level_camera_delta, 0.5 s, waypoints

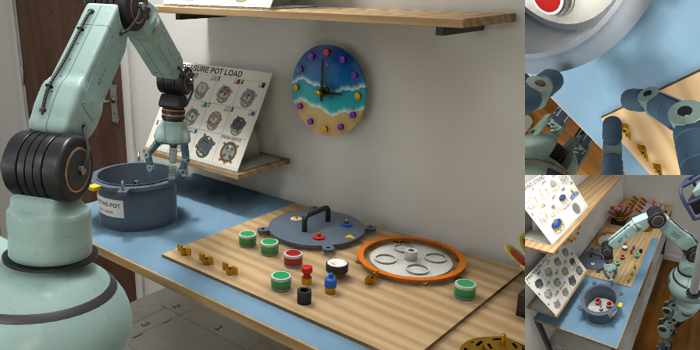R -242 496 1611, -8 99 -6, 95 6 -30, 43, tips 0 -54 147, 15 8 147, -15 9 147. Base. Camera 658, 0 29 96, 100 0 0

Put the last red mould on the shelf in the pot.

R607524434499435494500i500500500m500500501 B500500500
